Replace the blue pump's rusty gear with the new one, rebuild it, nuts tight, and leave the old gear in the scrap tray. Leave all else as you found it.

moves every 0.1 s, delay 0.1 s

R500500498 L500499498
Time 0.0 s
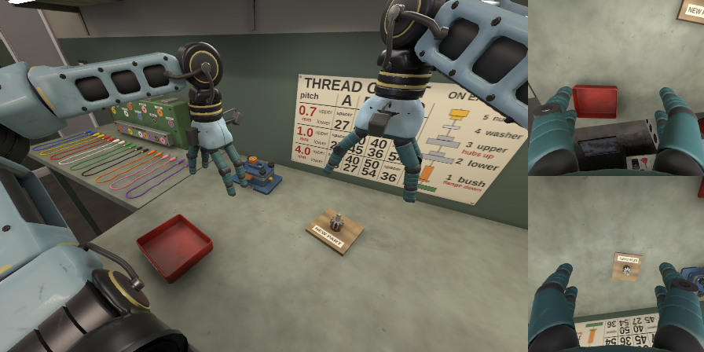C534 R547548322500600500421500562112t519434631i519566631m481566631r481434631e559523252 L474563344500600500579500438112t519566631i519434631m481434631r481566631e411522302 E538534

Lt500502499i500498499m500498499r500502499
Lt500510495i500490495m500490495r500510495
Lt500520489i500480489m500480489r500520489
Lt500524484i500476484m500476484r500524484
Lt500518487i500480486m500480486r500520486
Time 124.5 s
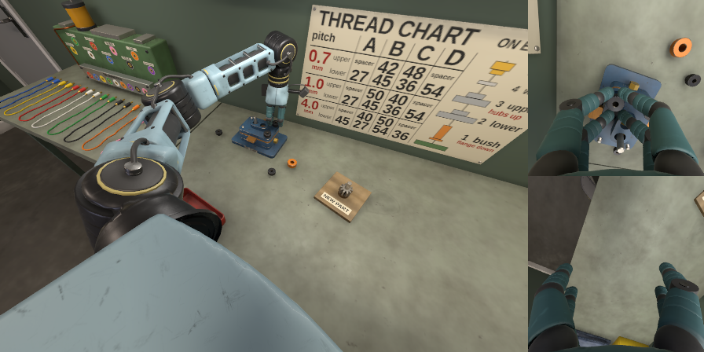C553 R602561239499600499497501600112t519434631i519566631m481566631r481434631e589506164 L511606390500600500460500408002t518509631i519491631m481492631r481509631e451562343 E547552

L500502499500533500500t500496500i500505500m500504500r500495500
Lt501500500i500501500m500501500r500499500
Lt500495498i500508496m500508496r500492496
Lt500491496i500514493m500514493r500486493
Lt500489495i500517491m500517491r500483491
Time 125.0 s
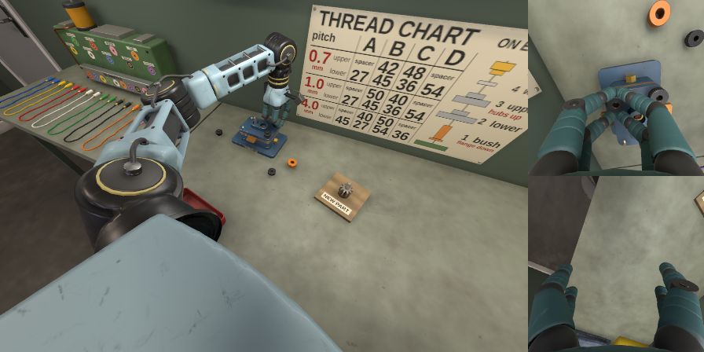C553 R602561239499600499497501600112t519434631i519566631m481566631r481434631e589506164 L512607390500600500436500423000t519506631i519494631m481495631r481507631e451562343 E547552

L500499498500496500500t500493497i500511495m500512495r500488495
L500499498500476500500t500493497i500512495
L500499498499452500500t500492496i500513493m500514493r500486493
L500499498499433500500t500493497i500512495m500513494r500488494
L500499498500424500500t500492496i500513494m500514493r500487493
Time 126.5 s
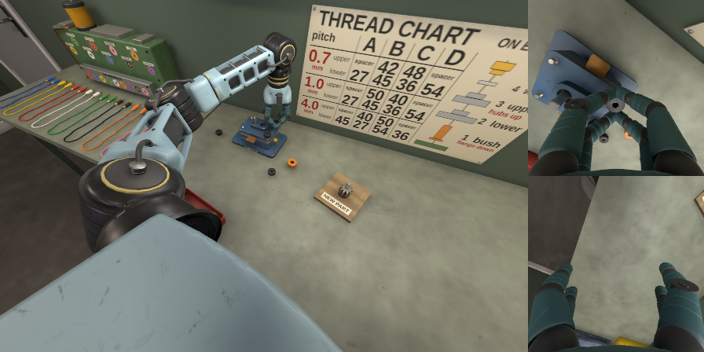C553 R602561239499600499497501600112t519434631i519566631m481566631r481434631e589506164 L512607390501600500595500530000t519505630i519495631m481496631r481504630e452565342 E547552

L500499498500419501500
L500499498500419501500
L500498498500419500500r500487493
L500499498500419500500
L500499498500419500500
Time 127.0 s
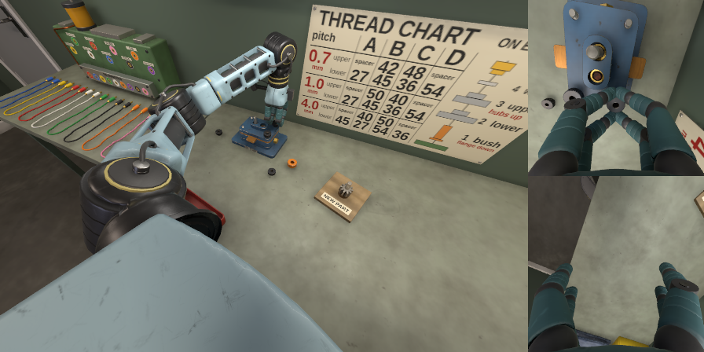C553 R602561239499600499497501600112t519434631i519566631m481566631r481434631e589506164 L512607389500600500516500599000t519503629i519496630m481497630r481504630e453567342 E547552

L500498498500418500500
L500498499500418500500
L500498498500419500500
L500498499500419500500
L500498498500419500500
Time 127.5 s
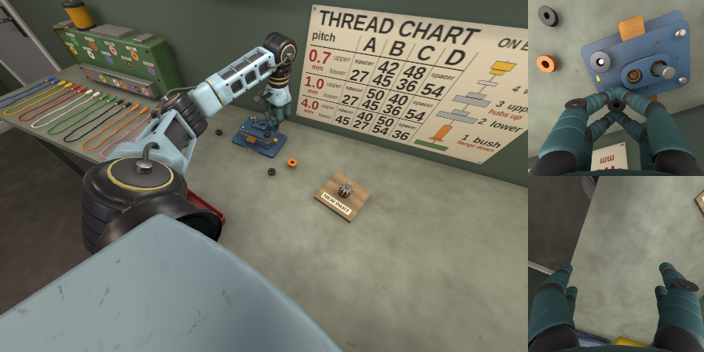C553 R602561239499600499497501600112t519434631i519566631m481566631r481434631e589506164 L512606389500600500419500559000t519504630i519496630m481497630r481504630e454569342 E547552

L500498498500419500500t499496498i500508496m500509495r500492496e507509498
L500499498500423500500t499503500i500498499m500498499r500502499
L500498498500443500500t499508501i500491501m500491500r500509501
L499498498500466500500t500509502i500490502m500489502r500510502
Lt500508502i500490502m500489502r500511502
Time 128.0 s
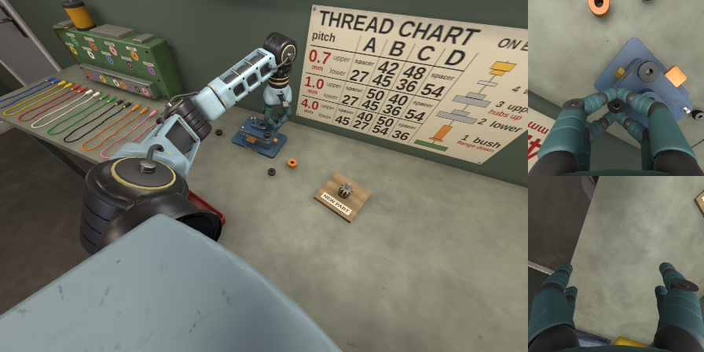C553 R602561239499600499497501600112t519434631i519566631m481566631r481434631e589506164 L512607390500600500403500476000t519509630i519493630m481493630r481506630e455572341 E547552

Lt500504501i500495501r500508501
Lt500501500i500498500m500498500r500503500
Lt500499500m500501500r500499500
L500500499500505500500i500501500
L500497499500525500500
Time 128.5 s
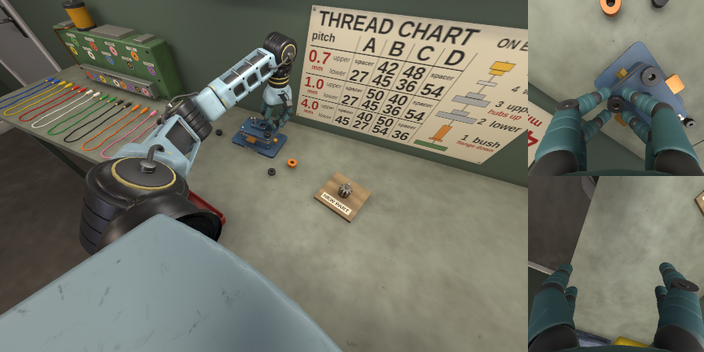C553 R602561239499600499497501600112t519434631i519566631m481566631r481434631e589506164 L512606390500600500405500469011t519513631i519486631m481486631r481514631e456572341 E547552

L500495499500549500500
L499495499500567500500
L499496499500576500500
L499498499500579500500
L499499499500581500500
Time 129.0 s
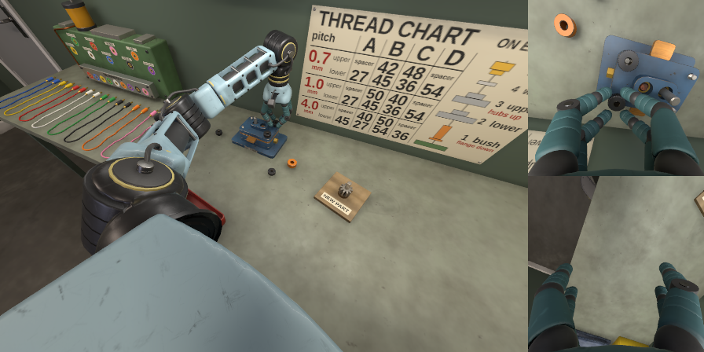C553 R602561239499600499497501600112t519434631i519566631m481566631r481434631e589506164 L512605390500600500412500548010t519513631i519487631m481487631r481513631e454569342 E547552

L500499499500581500500
L500499499500582500500
L499499499500581500500
L499499499500581500500
L500499499500581499500
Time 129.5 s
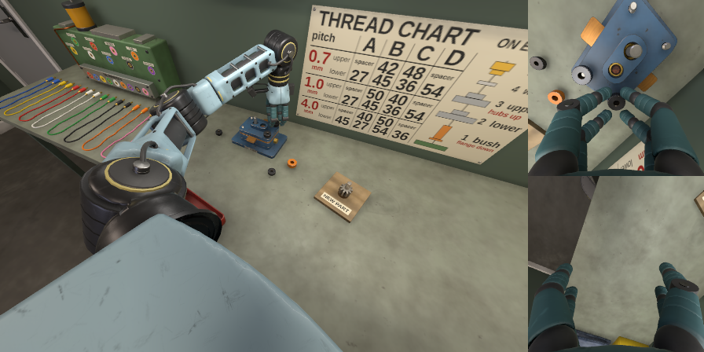C553 R602561239499600499497501600112t519434631i519566631m481566631r481434631e589506164 L512605390500600500504500600010t519513631i519487631m481487631r481513631e453567343 E547552

L500499498500581500500
L499499498500582500500
L499499499500582500500
L499499499500581499500
L500499499500581499500
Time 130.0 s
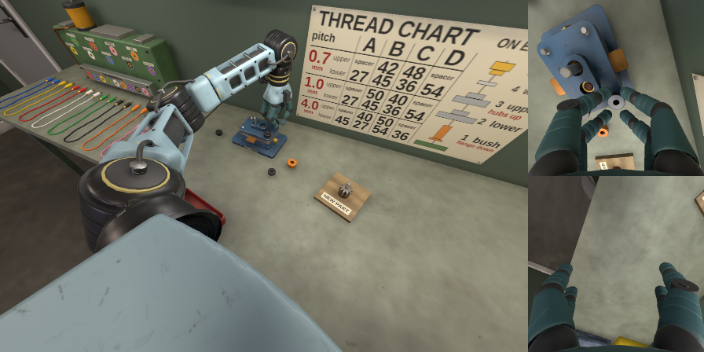C553 R602561239499600499497501600112t519434631i519566631m481566631r481434631e589506164 L511605390500600500586501551010t519513631i519487631m481487631r481513631e453565343 E547552

L500499499500581499500
L500499499501581500500
L499499499501581500500
L499499499500581500500
L499499499500581500500
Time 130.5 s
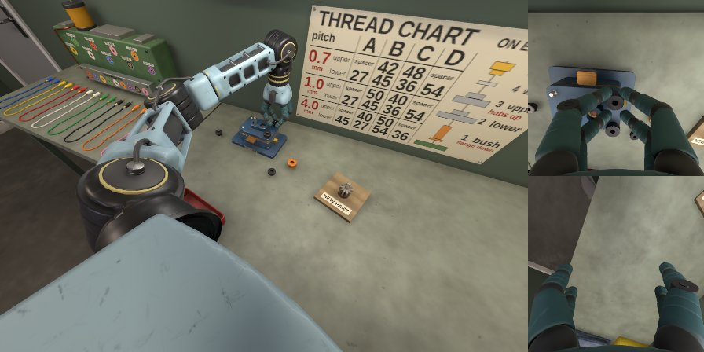C553 R602561239499600499497501600112t519434631i519566631m481566631r481434631e589506164 L512605390500600500578500438010t519513631i519487631m481487631r481513631e452563343 E547552

L499500499500582500500
L500500499500582500500
L500501499500582500500t500494500i500505500m500506500r500495500
L500502499500581500500
L499503499500577500500t500494500i500505500m500506500r500495500
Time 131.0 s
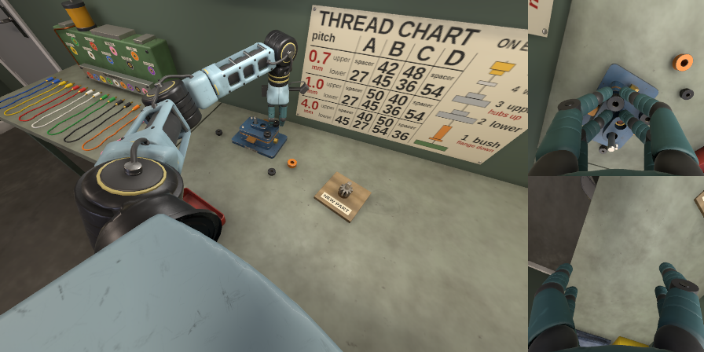C553 R602561239499600499497501600112t519434631i519566631m481566631r481434631e589506164 L512606390500600500479500402003t519509632i519490631m481490632r481510631e452562343 E547552

L499503498500557500500t500495500i500505500m500501500r500495500
Lt500498499i500501499m500502499r500499499
Lt500494498i500508497m500508497r500492497
Lt500491496i500514494m500514494r500487494
Lt500489495i500517492m500517492r500484492
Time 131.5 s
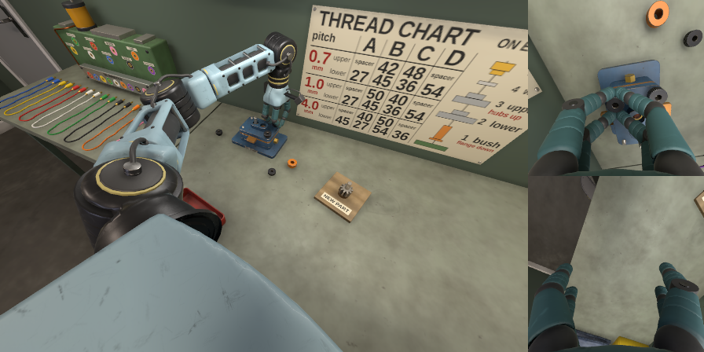C553 R602561239499600499497501600112t519434631i519566631m481566631r481434631e589506164 L511606390500600500435500424000t519505631i519493631m481494631r481507631e451562343 E547552

Lr500484492
L500499499500496500500i500517491
L500499499500476500500
L501499499500452500500
L501499499500433500500i500516492
L501499498500423500500t500491495i500515493m500514493r500486493
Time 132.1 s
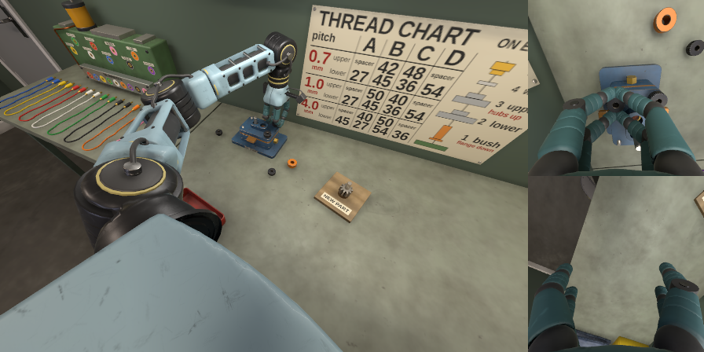C553 R602561239499600499497501600112t519434631i519566631m481566631r481434631e589506164 L512606390500600500459500409000t519504631i519493631m481495631r481506630e452562343 E547552

L500499498500420500500t500490495i500516492m500516492r500485493
L500499498500419500500
L500499499500419500500r500485492
L500499499500419500500
L500499499500419500500
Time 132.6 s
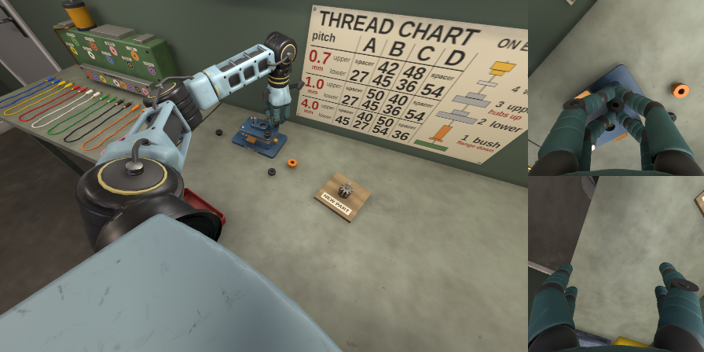C553 R602561239499600499497501600112t519434631i519566631m481566631r481434631e589506164 L512606390500600499561499421000t519504631i519493631m481495631r481506631e452563343 E547552

L500499499500419500500
L500499498500418500500e503508499
L500499498500418500500
L500499498500418501500
L500499498500419501500
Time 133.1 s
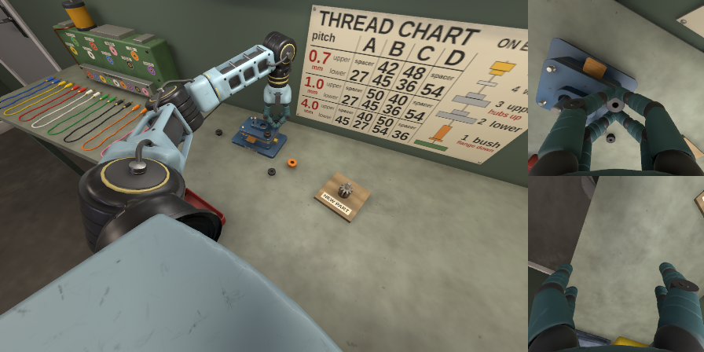C553 R602561239499600499497501600112t519434631i519566631m481566631r481434631e589506164 L512606390501600499598499519000t519504631i519493631m481495631r481506630e453565343 E547552

L500499498500419501500
L500499498500419501500
L500499498500419500500
L500499498500419500500
L500499498500419500500
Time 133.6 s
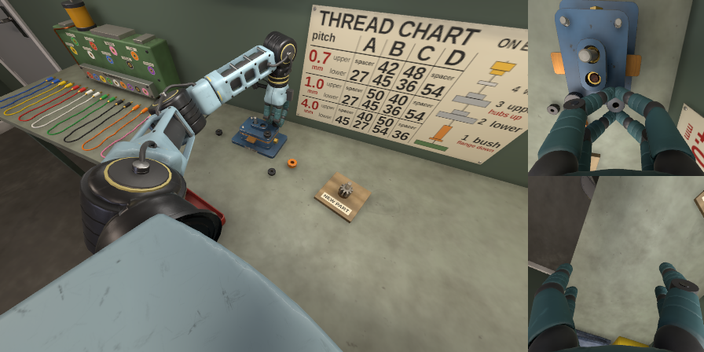C553 R602561239499600499497501600112t519434631i519566631m481566631r481434631e589506164 L512606390500600500527500596000t519504631i519493631m481495631r481506631e453567342 E547552

L500499498500419501500
L500499498500418500500
L500499498500418500500
L500499499500418500500
L500499498500419500500m500515492
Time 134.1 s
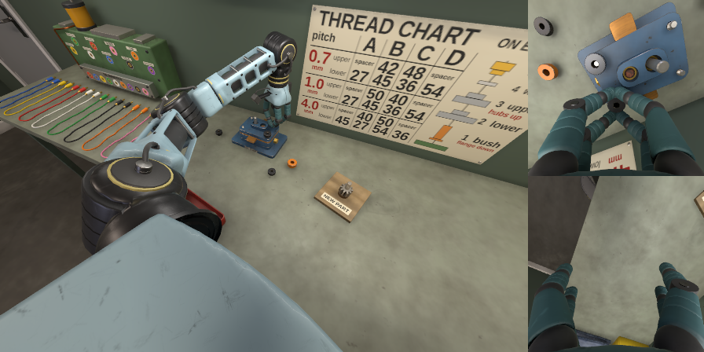C553 R602561239499600499497501600112t519434631i519566631m481566631r481434631e589506164 L512606390500600500426500568000t519504631i519494631m481495631r481506631e454569342 E547552

L500499498499419500500t499494497i500511495m500510495r500490495
L500499498500423500500t499502499i500501498m500500498r500500498
L500499498500443500500t500508500i500494500m500493500r500506500
L500499498500467500500t500507500i500493500m500493500r500507500
Lm500494501r500506501
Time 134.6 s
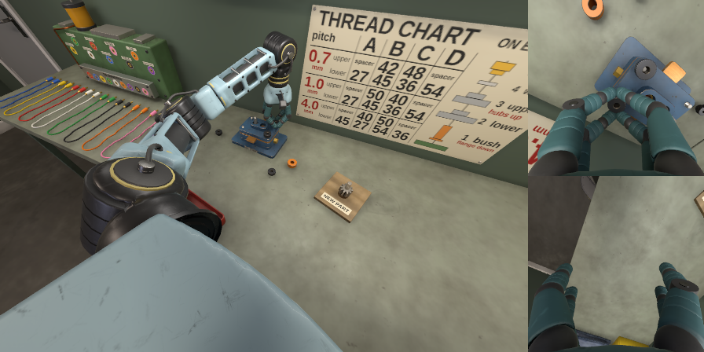C553 R602561239499600499497501600112t519434631i519566631m481566631r481434631e589506164 L512606390500600500403500476002t519510631i519491630m481491630r481509630e455571341 E547552

Lr500505501
Lr500502501
hold
L499499499500504500500r500499500
L499497499500524500500r500499500
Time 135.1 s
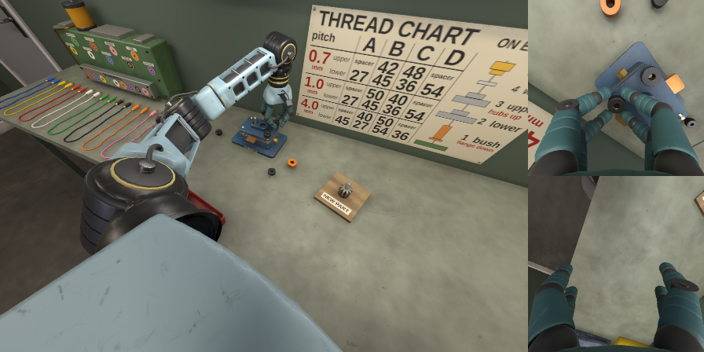C553 R602561239499600499497501600112t519434631i519566631m481566631r481434631e589506164 L512606390500600500405500470010t519513631i519487631m481487631r481514631e455571342 E547552

L499494499500548500500
L499495499500567500500
L499496499500576500500
L500498499500580500500
L500499499500581499500
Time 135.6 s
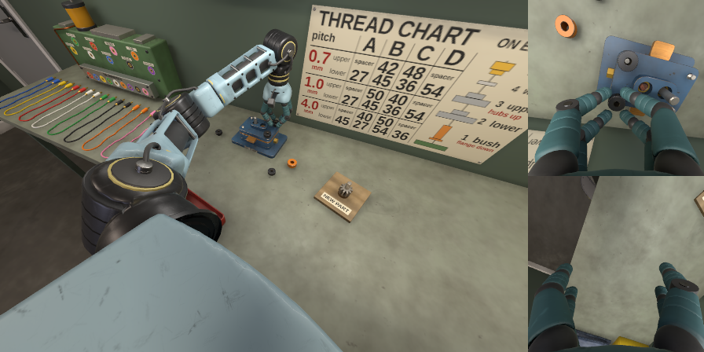C553 R602561239499600499497501600112t519434631i519566631m481566631r481434631e589506164 L512605390500600499413500549010t519513631i519487631m481487631r481513631e454569342 E547552

L500499499500581499500
L499499499500581500500
L499499499501581500500
L500499499501581499500
L500499499500581499500
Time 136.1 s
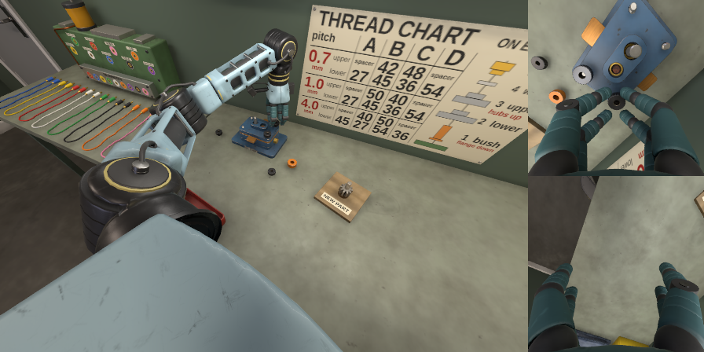C553 R602561239499600499497501600112t519434631i519566631m481566631r481434631e589506164 L512605390500600500504500600010t519513631i519487631m481487631r481513631e453566343 E547552

L500499499500581500500
L499499499500581500500
L499499499501581500500
L499499499500581499500
L500499499500582499500
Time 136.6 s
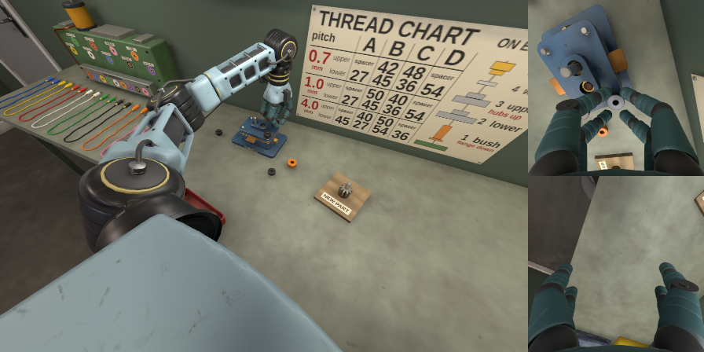C553 R602561239499600499497501600112t519434631i519566631m481566631r481434631e589506164 L512605390500600500591500542010t519513631i519487631m481487631r481513631e453564343 E547552

L500499499500582499500
L499499499501581500500
L499499499501581500500
L499499498500581500500
L499500498500581500500
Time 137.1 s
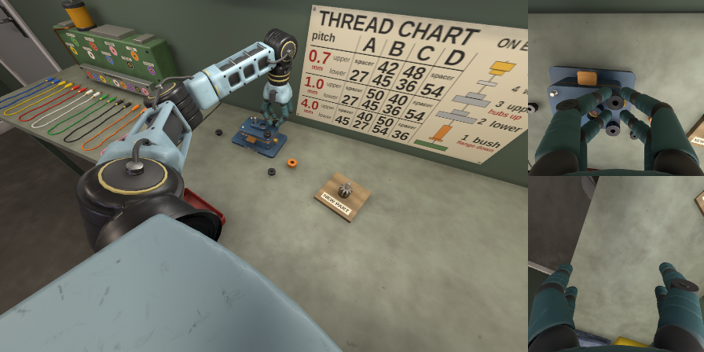C553 R602561239499600499497501600112t519434631i519566631m481566631r481434631e589506164 L512605390500600500578500438010t519513631i519487631m481487631r481513631e452563343 E547552

L500499499500581500500
L500500499500581499500
L500501499500581499500t500495500i500504500m500505500r500495500
L499502499500581500500
L499503499500578500500t500495500i500504500m500505500r500495500
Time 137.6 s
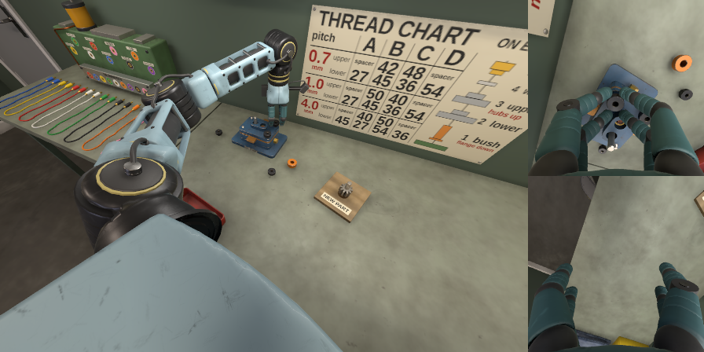C553 R602561239499600499497501600112t519434631i519566631m481566631r481434631e589506164 L512605390500600500491500400006t519511631i519488631m481489631r481511631e452562343 E547552

L500502499500557500500t500495500i500504500m500505500r500495500
L500501499500533500500t500496500i500504500m500505500r500495500
L501501499500514500500i500504500
Li500502499m500502499r500497498
Lt500494497i500508496m500508496r500490495
